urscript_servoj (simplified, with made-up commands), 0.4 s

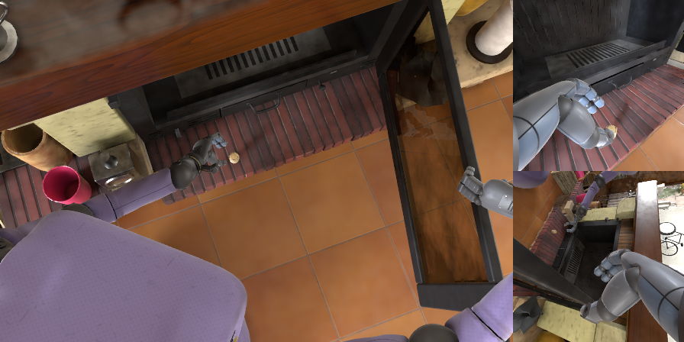R joints 109 66 -63 45 125 -91 -128, 646 -556 650, 69 10 -71, -13 99 1, 54, tips 17 5 105, 26 75 106, 7 75 106. L joints 41 1 -46 59 -18 -37 102, 623 20 159, 20 -52 -83, -87 -48 9, 41, tips 17 -12 105, 26 -69 107, 7 -69 107. Torso joints 102. Camera 299 -204 1615, 21 7 -98, 36 -93 1
right: servoj([1.8998, 1.1562, -1.1058, 0.7920, 2.1877, -1.5857, -2.2288])
right: rq_move(87)
right: set_thumb([0.017, 0.005, 0.105])
right: set_index([0.026, 0.075, 0.106])
right: set_middle([0.007, 0.075, 0.106])
left: servoj([0.7095, 0.0220, -0.8099, 1.0217, -0.3136, -0.6432, 1.7835])
left: rq_move(128)
left: set_thumb([0.017, -0.012, 0.105])
left: set_index([0.026, -0.069, 0.107])
left: set_middle([0.007, -0.069, 0.107])
set_torso([0.102])

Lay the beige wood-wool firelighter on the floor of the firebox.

right: servoj([2.0434, 1.1956, -1.0711, 0.8578, 2.1522, -1.6544, -2.1273])
right: set_index([0.026, 0.076, 0.106])
left: servoj([0.6981, 0.0545, -0.8033, 1.1569, -0.3311, -0.7039, 1.7696])
left: set_index([0.026, -0.068, 0.107])
left: set_middle([0.007, -0.069, 0.106])
set_torso([0.059])
